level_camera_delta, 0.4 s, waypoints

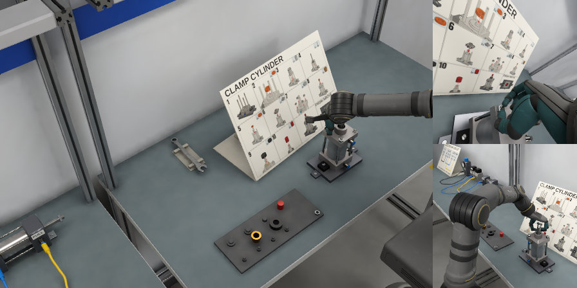R 289 1081 1075, 0 100 0, 13 0 99, 3, tips 14 27 90, 16 48 92, 6 37 61. Base. Camera 1220, -2 72 69, 100 3 0

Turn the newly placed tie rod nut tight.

R499500500500500500505t502497500i499505500m500500500 B500500500
